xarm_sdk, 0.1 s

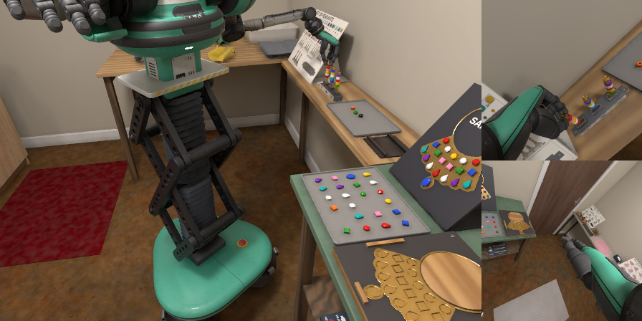R 342 -378 1263, 0 0 -100, 100 0 0, 30, tips 55 104 74, 27 143 97, 5 153 102, -18 145 97, -40 123 85. L 59 726 920, 0 0 -100, -72 -69 1, 5, tips 14 -35 124, 22 -58 127, 4 -53 124, -13 -49 122, -28 -52 109. Base. Camera 799 -507 1334, -62 57 -55, 70 72 -4
right.set_servo_cartesian([341.8, -377.6, 1263.0, -179.9, -0.2, 90.0])
right.set_gripper_position(261)
right.move_thumb(55.2, 103.7, 74.4)
right.move_index(26.6, 143.1, 97.2)
right.move_middle(4.5, 153.3, 102.2)
right.move_ring(-17.6, 144.7, 97.3)
right.move_little(-39.8, 122.6, 85.4)
left.set_servo_cartesian([58.5, 725.9, 920.1, 179.7, 0.1, -46.1])
left.set_gripper_position(47)
left.move_thumb(14.1, -35.3, 123.9)
left.move_index(21.5, -58.2, 126.7)
left.move_middle(3.8, -52.9, 123.9)
left.move_ring(-12.8, -49.1, 121.9)
left.move_little(-28.0, -51.5, 109.0)
base.move(0.0, 0.0, 0.0)

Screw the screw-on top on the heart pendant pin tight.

right.set_servo_cartesian([341.8, -377.4, 1263.1, -179.9, -0.2, 90.0])
right.set_gripper_position(260)
right.move_thumb(55.2, 103.6, 74.4)
right.move_index(26.7, 143.2, 97.1)
right.move_middle(4.5, 153.4, 101.3)
right.move_ring(-17.8, 144.4, 97.8)
right.move_little(-39.9, 122.6, 85.3)
left.set_servo_cartesian([59.7, 727.1, 919.5, 180.0, 0.0, -62.9])
left.set_gripper_position(0)
left.move_thumb(16.4, -46.6, 120.4)
left.move_index(20.4, -48.1, 123.0)
left.move_middle(3.8, -52.8, 123.9)
left.move_ring(-12.8, -49.0, 121.9)
left.move_little(-27.9, -51.4, 109.0)
